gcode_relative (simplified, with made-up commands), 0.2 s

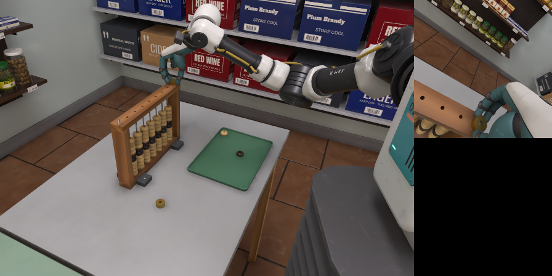R 507 -542 228, 0 1 -100, 89 -45 0, 17, tips 13 31 124, 24 63 125, 6 63 125, -10 42 57, -22 41 52. Base. Camera 340 381 650, 4 -82 -57, -100 -8 4

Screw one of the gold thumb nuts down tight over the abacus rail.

G91 G1 X0.4 Y0.7 Z0.8 A0.0 B0.1 C-8.4 S1.7
M100 (ring) -0.9 0.7 -0.7
M100 (little) -0.5 1.3 -1.2
